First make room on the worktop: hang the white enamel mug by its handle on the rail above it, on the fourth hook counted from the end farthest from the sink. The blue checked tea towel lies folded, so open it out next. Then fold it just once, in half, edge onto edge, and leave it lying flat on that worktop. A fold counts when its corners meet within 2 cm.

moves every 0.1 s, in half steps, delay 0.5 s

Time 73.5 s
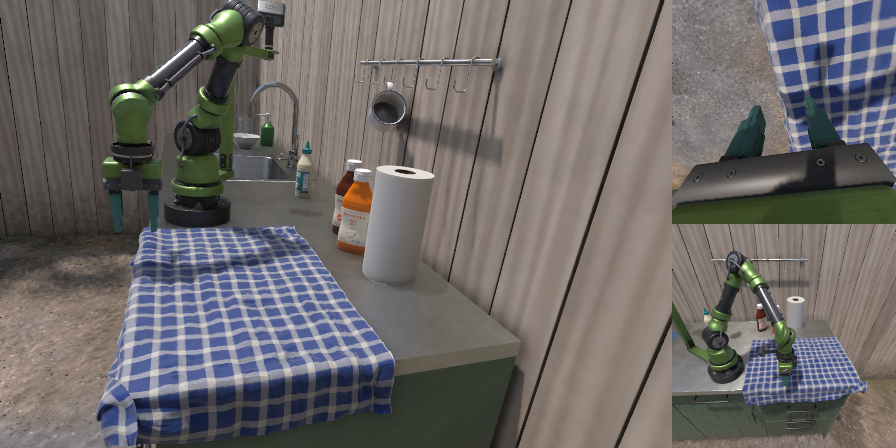C518 R418574437500600500595500533056e450474497

R614512510501500498506
R606510510e540528521
R591508509e536528518
R565506507
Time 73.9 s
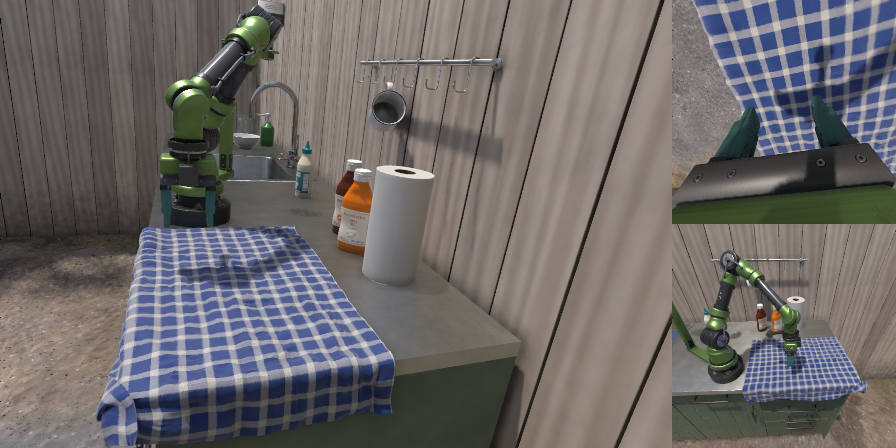C518 R443572439500600500595500532071e460477506

R539504504
R518502501
R506500500500500500503
hold
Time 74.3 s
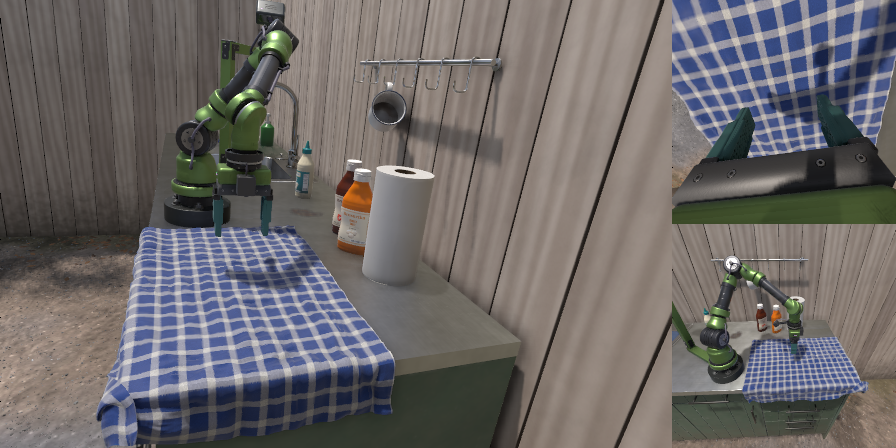C518 R467574441500600500595500532078e468483511

R498500499
hold
hold
hold
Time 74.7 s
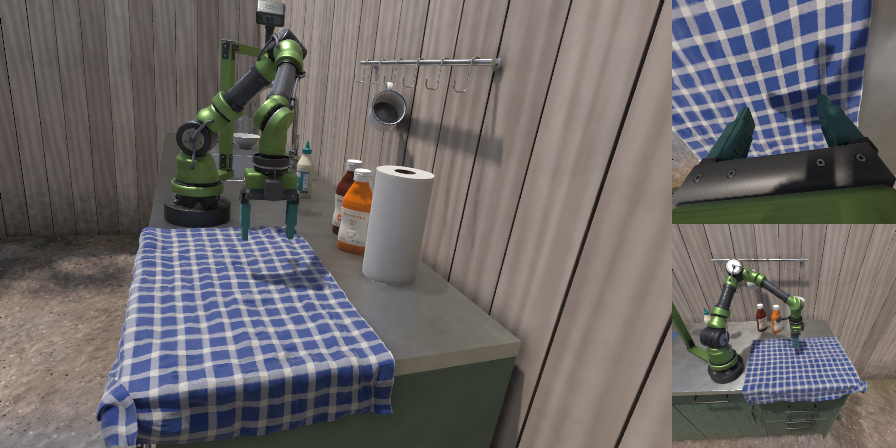C518 R475575442500600500595500532078e470485512

hold
R508508494
R519518485
R534532473
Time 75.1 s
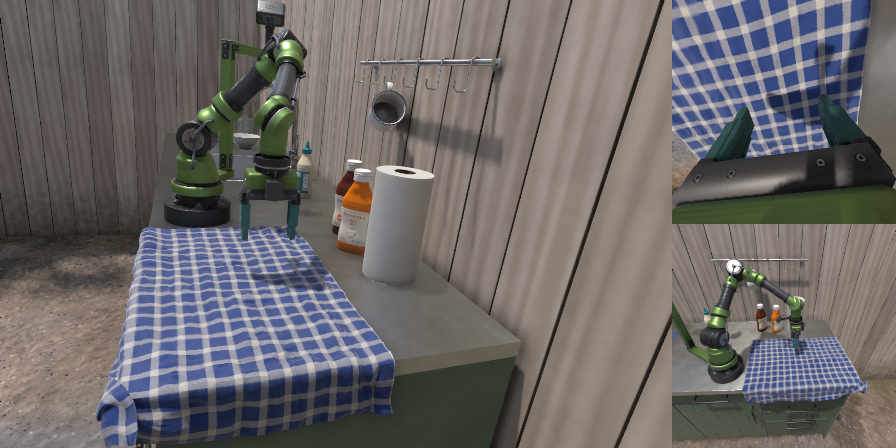C518 R474575442500600500595500532081e470484512

R547544464
R555552458
R554554460
R538548472e527548473
R519538485e519534485
